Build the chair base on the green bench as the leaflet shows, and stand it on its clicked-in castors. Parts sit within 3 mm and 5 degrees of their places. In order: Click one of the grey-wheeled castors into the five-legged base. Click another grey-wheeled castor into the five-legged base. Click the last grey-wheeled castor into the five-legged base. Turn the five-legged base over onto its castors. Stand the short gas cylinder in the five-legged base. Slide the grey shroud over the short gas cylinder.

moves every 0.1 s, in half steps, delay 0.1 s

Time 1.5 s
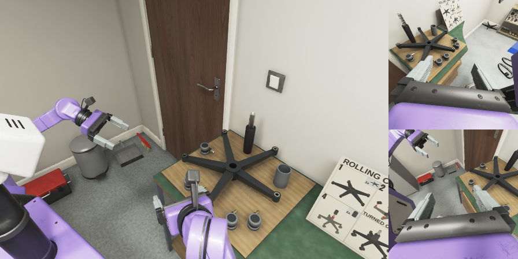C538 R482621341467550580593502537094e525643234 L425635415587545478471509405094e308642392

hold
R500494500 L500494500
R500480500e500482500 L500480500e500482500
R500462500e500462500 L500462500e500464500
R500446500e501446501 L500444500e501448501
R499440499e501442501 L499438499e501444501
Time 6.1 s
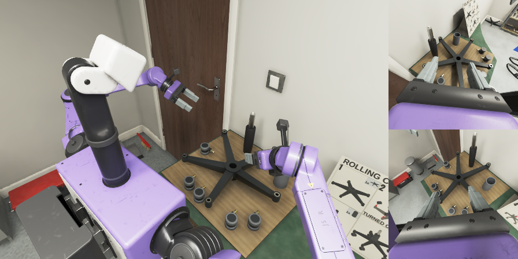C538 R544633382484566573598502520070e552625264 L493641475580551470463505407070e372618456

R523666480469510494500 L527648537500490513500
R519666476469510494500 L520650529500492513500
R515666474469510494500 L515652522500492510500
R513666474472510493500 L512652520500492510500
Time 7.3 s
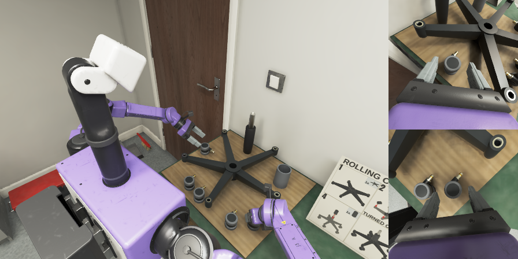C538 R550703373496588547600500508070e554630267 L500702485576561477471500404070e390634462

hold
hold
hold
R499522507500502500500 L508524496500494500500
R499546514500504500500 L519546492500490500500
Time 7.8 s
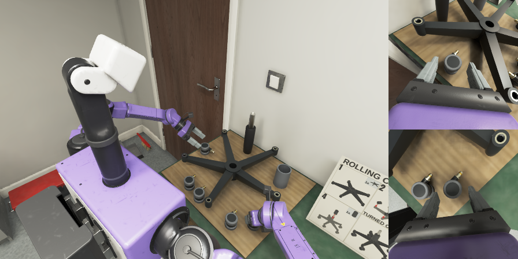C538 R550705373496588547600500508070e554630267 L500704485576561477471500404070e391635462

R498564519 L529566489499488502500
R498566522 L533566490
R498554519 L527554491
R497540513 L521538493
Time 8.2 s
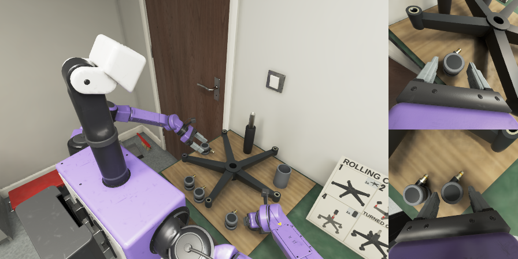C538 R550713376497588547600500506070e559628275 L504712484576562481476499403070e395639462

R498522506e510508516 L511522496
R498512503 L507512498
Le500510497
hold
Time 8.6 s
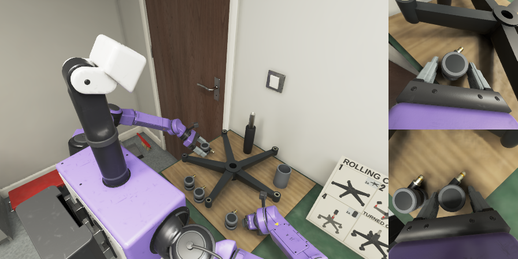C538 R550719377497588547600500506070e561628279 L507718483576562481476499403070e398642462

hold
hold
hold
R501500498500502500460 L500500500500500500460
